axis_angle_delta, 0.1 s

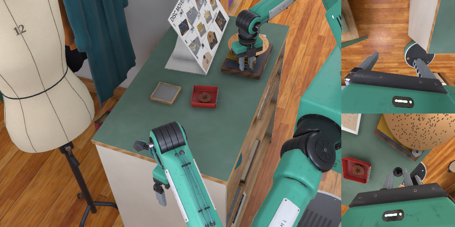R 477 -178 103, -1 0 -100, -57 -82 0, 25. L 348 488 224, 0 0 -100, 0 -100 0, 110. Base. Camera -75 965 1209, 44 -52 -73, -82 -57 -9

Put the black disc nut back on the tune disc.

right position: 2.2 -4.8 2.1; rotation: 0.00 0.00 1.00 20.5; gripper: 0.0
left position: 0.0 0.0 0.0; rotation: 0.88 -0.47 0.07 0.1
base: 0.0 0.0 0.0
